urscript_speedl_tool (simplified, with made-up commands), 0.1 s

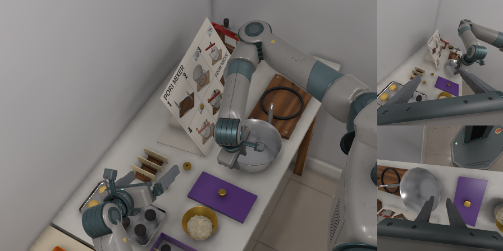R 91 1325 876, 16 95 28, -47 32 -82, 40. L -157 1114 698, 35 52 78, 91 -39 -14, 128. Base. Camera 1448, -4 79 61, 100 5 0

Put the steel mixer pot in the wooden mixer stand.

right: speedl(in_tool([0.000, -0.001, 0.148, 0.00, 0.00, 0.00]), a=5)
right: rq_move(175)
left: speedl(in_tool([0.000, 0.000, 0.000, 0.00, 0.00, 0.00]), a=5)
left: rq_move(0)
set_base([0.000, 0.000, 0.00])
